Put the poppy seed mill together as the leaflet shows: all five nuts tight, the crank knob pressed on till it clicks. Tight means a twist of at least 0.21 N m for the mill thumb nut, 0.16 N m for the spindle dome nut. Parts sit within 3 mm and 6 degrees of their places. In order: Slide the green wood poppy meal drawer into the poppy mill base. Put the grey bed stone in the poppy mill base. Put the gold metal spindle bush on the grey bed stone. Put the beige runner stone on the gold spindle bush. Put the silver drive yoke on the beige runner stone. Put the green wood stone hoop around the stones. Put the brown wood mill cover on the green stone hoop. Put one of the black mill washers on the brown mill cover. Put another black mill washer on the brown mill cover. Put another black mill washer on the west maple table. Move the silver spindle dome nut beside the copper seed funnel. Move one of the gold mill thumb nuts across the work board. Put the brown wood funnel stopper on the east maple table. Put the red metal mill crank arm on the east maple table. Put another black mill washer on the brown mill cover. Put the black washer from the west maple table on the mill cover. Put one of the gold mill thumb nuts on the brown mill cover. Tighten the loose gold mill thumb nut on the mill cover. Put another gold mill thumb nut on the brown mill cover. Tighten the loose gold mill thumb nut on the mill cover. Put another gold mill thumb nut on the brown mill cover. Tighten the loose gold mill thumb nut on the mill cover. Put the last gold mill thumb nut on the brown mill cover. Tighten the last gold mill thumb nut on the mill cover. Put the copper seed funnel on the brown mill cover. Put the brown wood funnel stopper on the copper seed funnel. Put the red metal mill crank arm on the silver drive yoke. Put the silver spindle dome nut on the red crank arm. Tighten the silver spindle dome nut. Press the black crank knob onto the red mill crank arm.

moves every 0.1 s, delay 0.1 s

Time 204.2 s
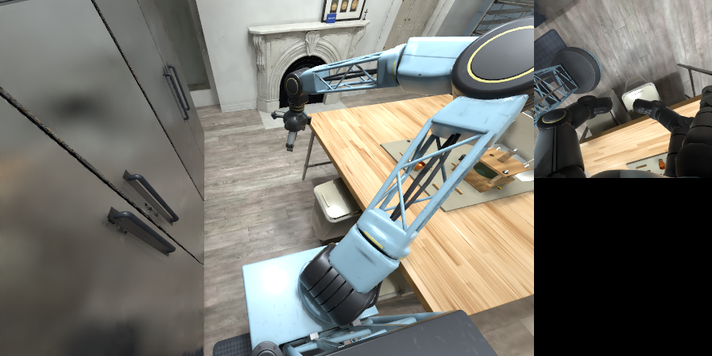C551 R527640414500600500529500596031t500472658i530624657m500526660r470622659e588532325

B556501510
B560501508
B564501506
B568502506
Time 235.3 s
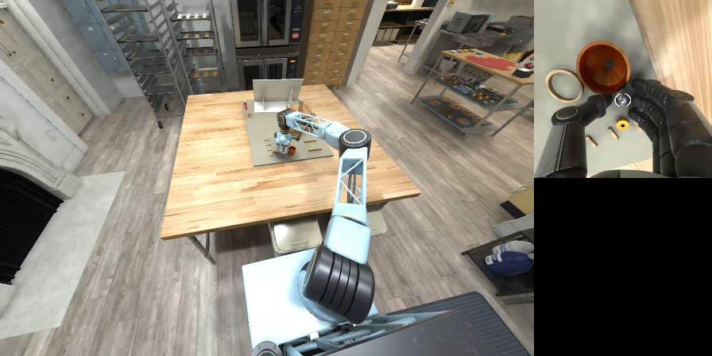C550 R526713485501600501470501405030t500471677i530521678m500524678r470520678e587620389

Rt500514495i500495498m500493498r500496498
Rt500511497
Ri500497499m500494498r500498499
hold
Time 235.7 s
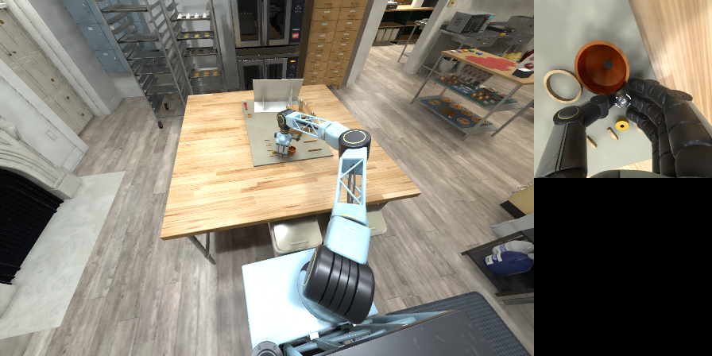C550 R526713484500600500470501405021t500477675i530517676m500521677r470517676e587620389

Rm500493498
Rm500492498r500499500
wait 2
R500496499
R500489499
R500478499
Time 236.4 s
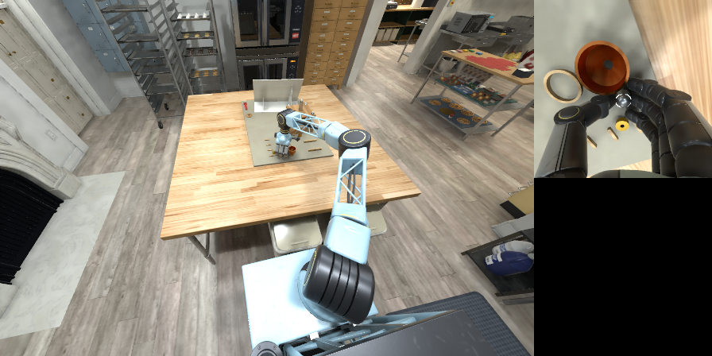C550 R526713484500600500470500405021t500478675i530515676m500522678r470515676e587620389

R500468499m500489497r500499500e502485498
R500457500e503481496
R503451501e503477495
R515452501t500506499m500489497r500500501e508476493
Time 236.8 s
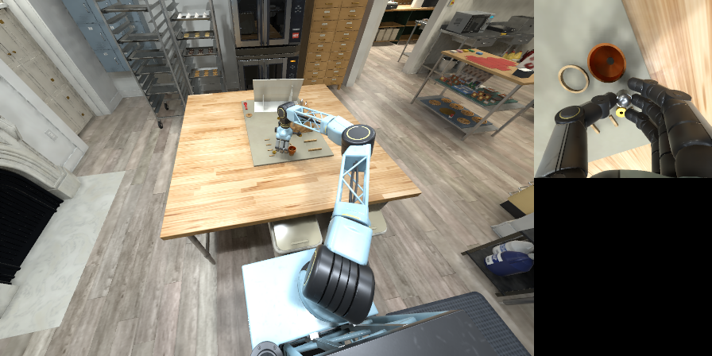C550 R526700484500600500470500405021t500479675i530515676m500523679r470514676e588613388

R530463500t500505499
R543480501
R551495501t500505499i500500501m500492498r500501500e526499487
R554503500t500503499i500501501m500493498e528504486
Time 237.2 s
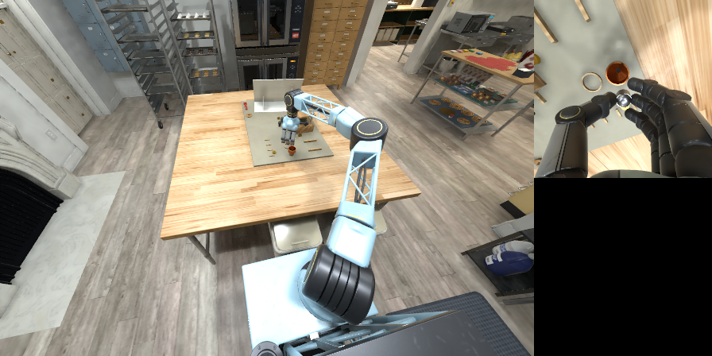C550 R537685484500600500470500405021t500478675i530515676m500522679r470515677e594605384

R553507500t500502499i500502501r500502500e526507487
R547517500500500500500t500501500m500494498r500502501
R537531500t500501500i500502501r500502501
R522542500t500501500
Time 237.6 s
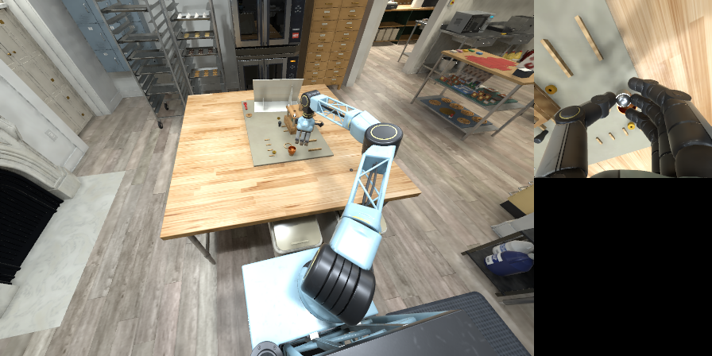C550 R559688485500600500470500405022t500477676i530517677m500522679r470516677e605608379

R508545500e504526501
R502537500i500501500m500496499r500501500e501522502
R500526500t500501499
R500512500i500501500
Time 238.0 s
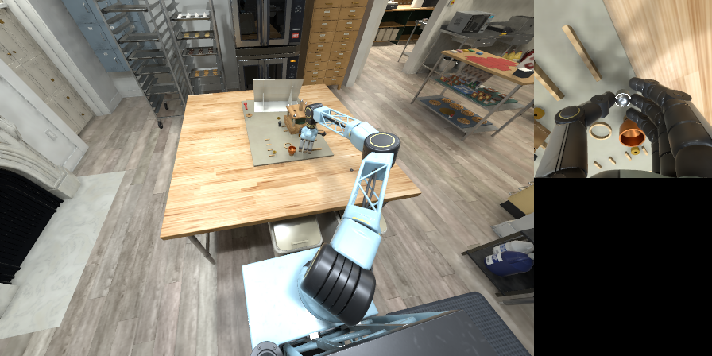C550 R565706484500600499470499405023t500476676i530518678m500522678r470517678e607617378

hold
R499499500t500504499i500499500m500495499
Rt500506498i500498499m500494498r500498499
Rt500507498
